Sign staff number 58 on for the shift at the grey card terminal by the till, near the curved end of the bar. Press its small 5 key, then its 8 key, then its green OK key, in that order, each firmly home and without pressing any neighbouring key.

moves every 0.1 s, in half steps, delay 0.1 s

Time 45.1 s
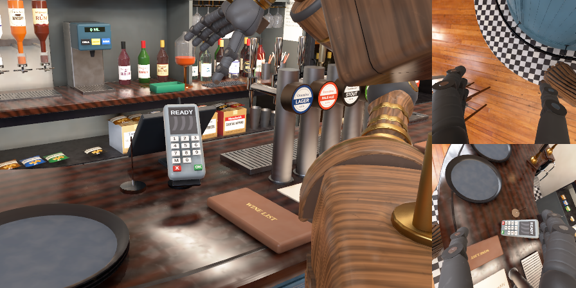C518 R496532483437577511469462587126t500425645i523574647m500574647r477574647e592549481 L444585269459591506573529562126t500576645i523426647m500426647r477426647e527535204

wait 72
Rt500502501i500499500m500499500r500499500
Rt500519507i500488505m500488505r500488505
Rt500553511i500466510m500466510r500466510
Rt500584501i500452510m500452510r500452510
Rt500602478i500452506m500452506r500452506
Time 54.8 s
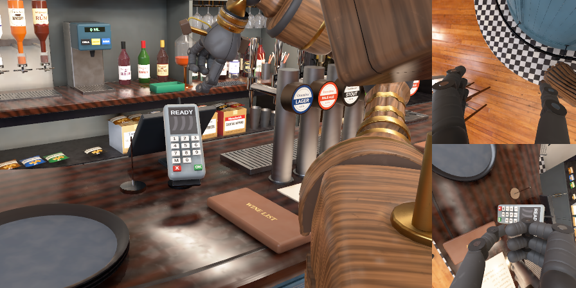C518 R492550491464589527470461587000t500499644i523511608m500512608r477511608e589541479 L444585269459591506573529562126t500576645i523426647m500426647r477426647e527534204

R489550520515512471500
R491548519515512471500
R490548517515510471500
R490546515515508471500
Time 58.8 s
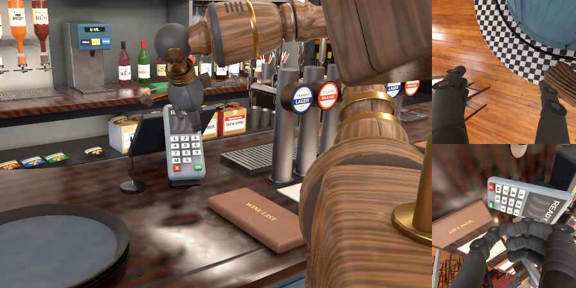C518 R488574500515584552463456582000t500500645i523511608m500511608r477511608e565513467 L444585269459591506573529562126t500576645i523426647m500426647r477426647e527534204

hold
hold
hold
hold
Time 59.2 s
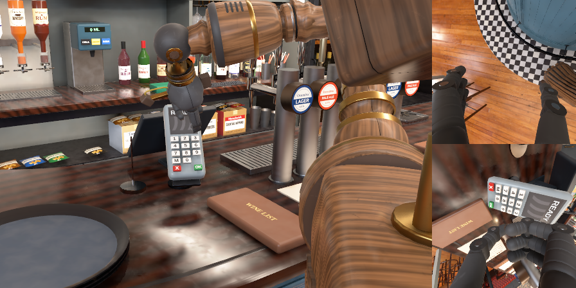C518 R488574500515584552463456582000t500500645i523511608m500511608r477511608e565513467 L444585269459591506573529562126t500576645i523426647m500426647r477426647e527534204

hold
R499502502
R489522513
R479544529
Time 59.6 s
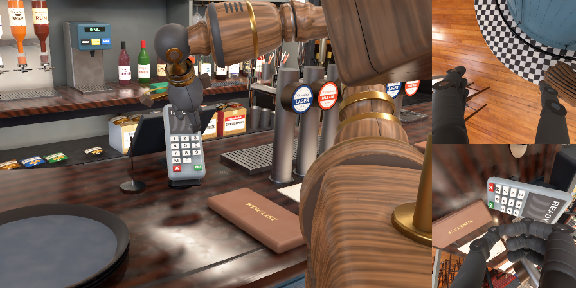C518 R488574501515584552463455581000t500500645i523511608m500511608r477511608e564513467 L444585269459591506573529562126t500576645i523426647m500426647r477426647e527534204

R478554539
R481552543
R488540537
R493526527500500500500
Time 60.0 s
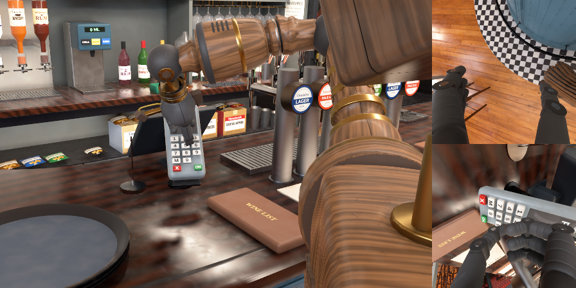C518 R483585509515584552463456582000t500500645i523511608m500511608r477511608e559519472 L444585269459591506573529562126t500576645i523426647m500426647r477426647e527535204

R499512517
hold
R503496495
R505488482
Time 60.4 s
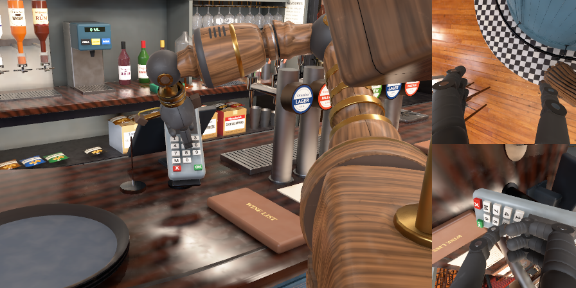C518 R483587511515584552463456582000t500500645i523511608m500511608r477511608e557521474 L444586268459591506573529562126t500576645i523426647m500426647r477426647e527535204

R506500476
R507518473
R503524489
R497522511
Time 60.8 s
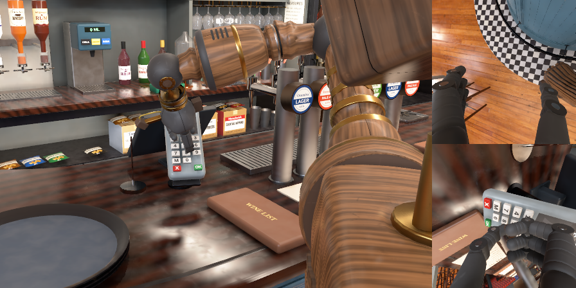C518 R484589506515584552463456582000t500500645i523511608m500511608r477511608e558520473 L444585269459591506573529562126t500576645i523426647m500426647r477426647e527534204

R497516518
R499508511
R501494498
R507486481
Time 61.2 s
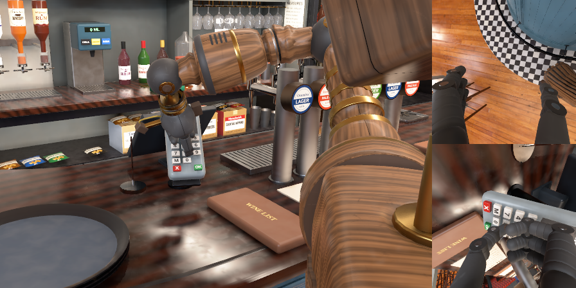C518 R483591508515584552463456582000t500500645i523511608m500511608r477511608e558522475 L444585269459591506573529562126t500576645i523426647m500426647r477426647e527535204

R520496469 L501498502
R534514465
R537528475
R530536489
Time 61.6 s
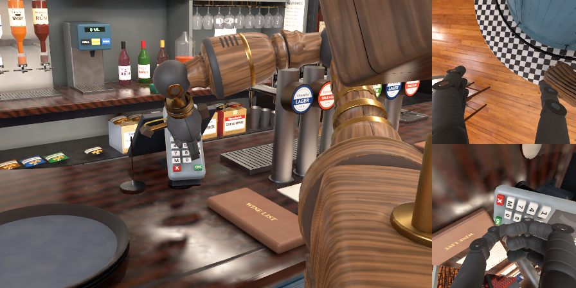C518 R488592502515584552463456582000t500500645i523511608m500511608r477511608e563525476 L444585269459591506573529562126t500576645i523426647m500426647r477426647e527535204

R515536508
R502528520
R496516516
R496508509
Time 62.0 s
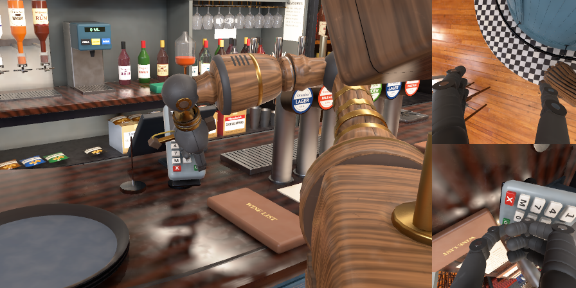C518 R491598503515584552463456582000t500500645i523511608m500511608r477511608e567538483 L444585269459591506573529562126t500576645i523426647m500426647r477426647e527535204

hold
hold
hold
hold
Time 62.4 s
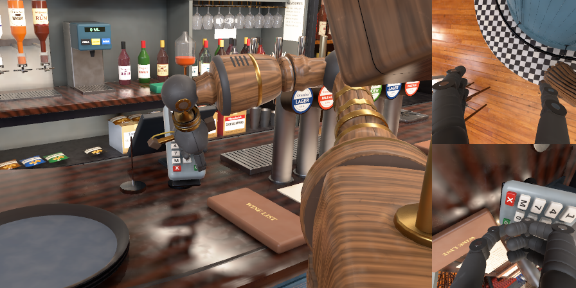C518 R491598503515584552463456582000t500500645i523511608m500511608r477511608e567539483 L444585269459591506573529562126t500576645i523426647m500426647r477426647e527535204

R498504509
R500492494
R506476476
R509462460
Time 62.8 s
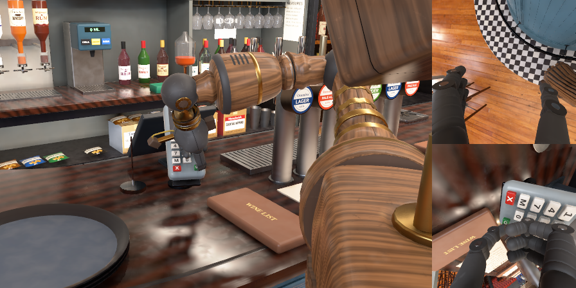C518 R491597502515584552463456582000t500500645i523511608m500511608r477511608e567537483 L444585269459591506573529562126t500576645i523426647m500426647r477426647e527535204

R511454449
R513448442
R513448442
R510456454
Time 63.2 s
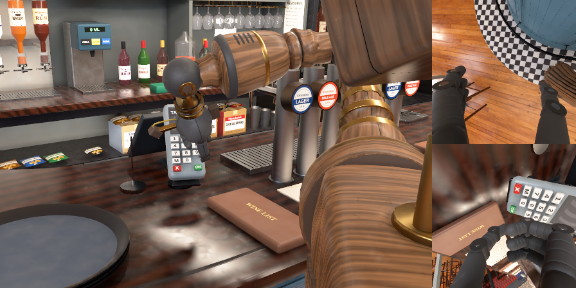C518 R494587491515584553463455581000t500500645i523511608m500511608r477511608e568525476 L444585269459591506573529562126t500576645i523426647m500426647r477426647e527535204

R506470469
R504486486
R501496498
hold
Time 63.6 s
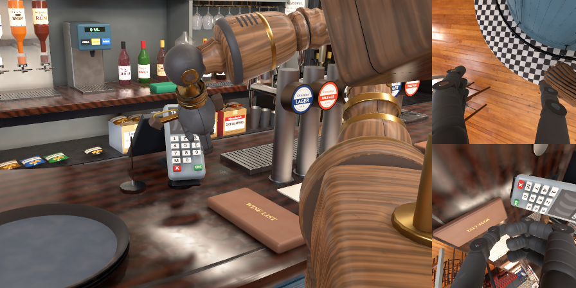C518 R495581485515584552463456582000t500500645i523511608m500511608r477511608e569514467 L444585269459591506573529562126t500576645i523426647m500426647r477426647e527535204

hold
hold
Rt500495502i500501505m500501505r500501505
Rt500476507i500511523m500511523r500511523
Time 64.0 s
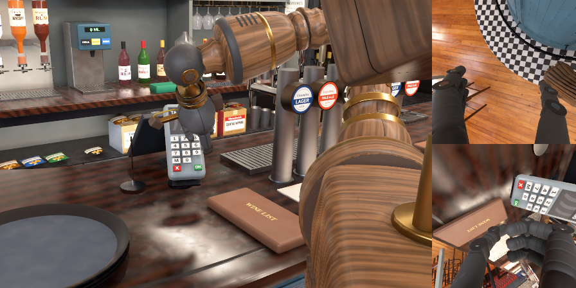C518 R495582485515584552463456582000t500500645i523511608m500511608r477511608e569514467 L444585269459591506573529562126t500576645i523426647m500426647r477426647e527535204

Rt500449507i500536538m500536538r500536538
Rt500435500i500553533m500553533r500553533
Rt500446495i500549517m500548517r500549517
Rt500462491
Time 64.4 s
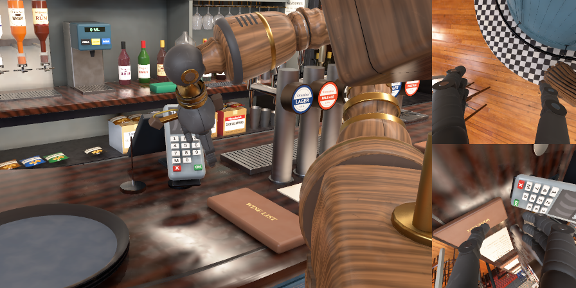C518 R495582485515584552463456582081t500453653i523550648m500551648r477550648e569514468 L444585269459591506573529562126t500576645i523426647m500426647r477426647e527535204

Ri500513498m500514498r500513498
Ri500507499m500507499r500507499
Ri500505499m500505499r500505499
Rt500498499
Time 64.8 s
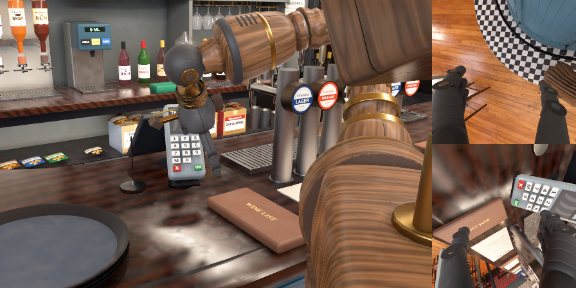C518 R495582485515584552463456582126t500426645i523572647m500573647r477572647e569514468 L444585269459591506573529562126t500576645i523426647m500426647r477426647e527535204

hold
hold
hold
hold
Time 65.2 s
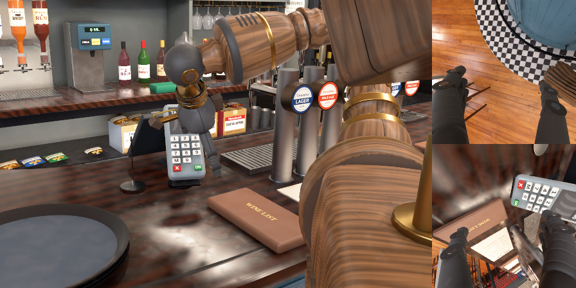C518 R495582485515584552463456582126t500425645i523574647m500574647r477574647e569514468 L444585269459591506573529562126t500576645i523426647m500426647r477426647e527535204

hold
hold
hold
hold
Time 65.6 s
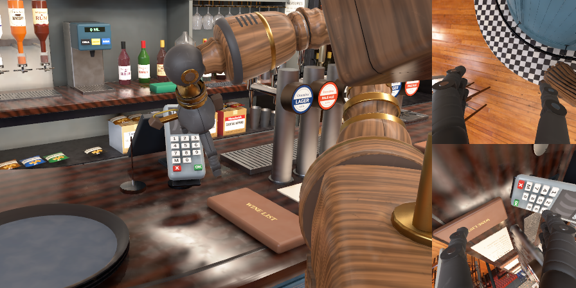C518 R495582485515584552463456582126t500424645i523574647m500574647r477574647e569514468 L444585269459591506573529562126t500576645i523426647m500426647r477426647e527535204

hold
hold
hold
hold
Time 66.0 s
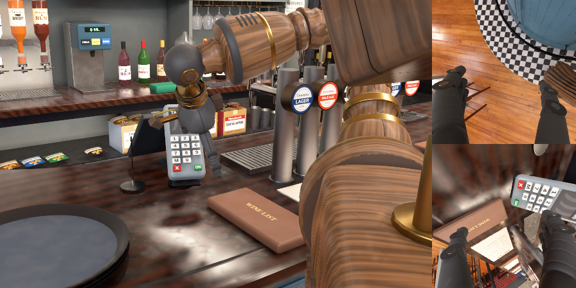C518 R495582485515584552463456582126t500424645i523574647m500574647r477574647e569514468 L444585269459591506573529562126t500576645i523426647m500426647r477426647e527535204

hold
hold
hold
hold
